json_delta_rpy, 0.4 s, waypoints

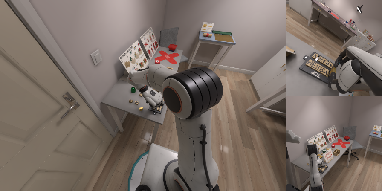R 452 244 73, 3 0 -100, -8 -100 0, 11, tips 24 43 155, 25 87 157, 9 64 89, -15 61 80, -31 59 72. Base. Camera 13 183 721, 60 21 -77, 33 -95 0

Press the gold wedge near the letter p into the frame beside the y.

{"arm": {"position": {"x": -0.9, "y": -0.7, "z": -4.6}, "rotation": {"roll": -0.4, "pitch": 0.1, "yaw": -0.1}, "grip": 0.00, "thumb": {"thumb_x": 1.4, "thumb_y": 8.2, "thumb_z": -3.3}, "index": {"index_x": 1.3, "index_y": -7.5, "index_z": -3.6}, "middle": {"middle_x": 0.0, "middle_y": -0.5, "middle_z": 0.3}, "ring": {"ring_x": -0.3, "ring_y": 0.5, "ring_z": -0.3}, "little": {"little_x": 0.8, "little_y": -0.4, "little_z": 0.4}}, "base": {"forward": 0.0, "left": 0.1, "turn_left": 0.0}}
